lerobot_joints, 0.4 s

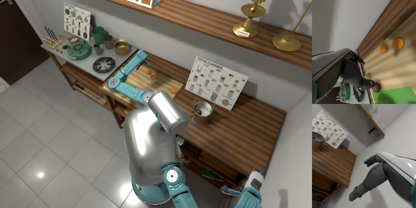R joints 116 87 -50 113 113 -88 7, 381 -360 418, 23 13 -96, 84 48 26, 96, tips 15 -12 123, 21 106 124, 4 106 125. L joints 113 134 -82 110 52 -93 19, 98 720 185, -43 11 -90, -47 -87 12, 41, tips 15 -8 125, 15 -86 125, 6 -43 75. Torso joints 251. Base. Camera -19 -431 1296, 11 55 -83, 96 -27 -5
{"right_j1.pos": 116.2, "right_j2.pos": 87.2, "right_j3.pos": -49.9, "right_j4.pos": 113.0, "right_j5.pos": 112.6, "right_j6.pos": -87.8, "right_j7.pos": 6.8, "right_grip.pos": 100, "right_thumb_x.pos": 15.0, "right_thumb_y.pos": -12.0, "right_thumb_z.pos": 123.1, "right_index_x.pos": 21.2, "right_index_y.pos": 105.6, "right_index_z.pos": 124.3, "right_middle_x.pos": 4.1, "right_middle_y.pos": 106.3, "right_middle_z.pos": 125.3, "left_j1.pos": 113.0, "left_j2.pos": 134.5, "left_j3.pos": -82.4, "left_j4.pos": 110.1, "left_j5.pos": 51.8, "left_j6.pos": -93.4, "left_j7.pos": 18.7, "left_grip.pos": 43, "left_thumb_x.pos": 15.0, "left_thumb_y.pos": -8.2, "left_thumb_z.pos": 124.6, "left_index_x.pos": 15.0, "left_index_y.pos": -85.6, "left_index_z.pos": 125.2, "left_middle_x.pos": 6.1, "left_middle_y.pos": -43.1, "left_middle_z.pos": 74.7, "t1.pos": 251.4, "forward.pos": 0.0, "left.pos": 0.0, "turn_left.pos": 0.0}

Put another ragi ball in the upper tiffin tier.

{"right_j1.pos": 116.2, "right_j2.pos": 87.2, "right_j3.pos": -49.9, "right_j4.pos": 113.0, "right_j5.pos": 112.6, "right_j6.pos": -87.8, "right_j7.pos": 6.8, "right_grip.pos": 100, "right_thumb_x.pos": 15.0, "right_thumb_y.pos": -12.0, "right_thumb_z.pos": 123.1, "right_index_x.pos": 21.2, "right_index_y.pos": 105.6, "right_index_z.pos": 124.3, "right_middle_x.pos": 4.0, "right_middle_y.pos": 106.3, "right_middle_z.pos": 125.3, "left_j1.pos": 110.8, "left_j2.pos": 134.7, "left_j3.pos": -91.3, "left_j4.pos": 102.9, "left_j5.pos": 41.1, "left_j6.pos": -92.6, "left_j7.pos": 30.1, "left_grip.pos": 43, "left_thumb_x.pos": 15.1, "left_thumb_y.pos": -8.0, "left_thumb_z.pos": 124.6, "left_index_x.pos": 15.0, "left_index_y.pos": -85.4, "left_index_z.pos": 125.2, "left_middle_x.pos": 6.1, "left_middle_y.pos": -43.1, "left_middle_z.pos": 74.8, "t1.pos": 251.2, "forward.pos": -0.3, "left.pos": 0.0, "turn_left.pos": 0.0}
